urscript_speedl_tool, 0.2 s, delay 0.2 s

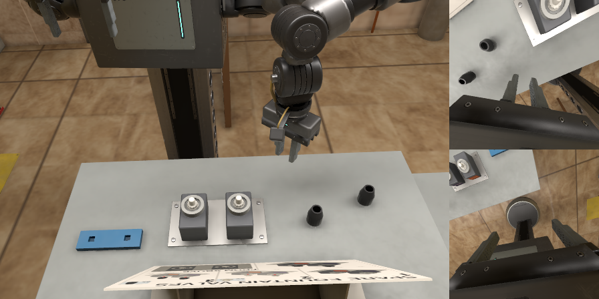R -303 361 680, 0 100 0, -100 0 7, 110. L 113 596 538, 0 100 0, -77 0 64, 25. Base. Camera 1581, -3 73 68, 100 4 0

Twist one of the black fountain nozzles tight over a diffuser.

speedl(in_tool([0.000, 0.000, 0.000, 0.00, 0.00, 0.00]), a=5) # right
rq_move(0) # right
speedl(in_tool([0.006, 0.004, -0.001, 0.00, 0.00, 0.00]), a=5) # left
rq_move(198) # left
set_base([-0.002, 0.000, 0.01])
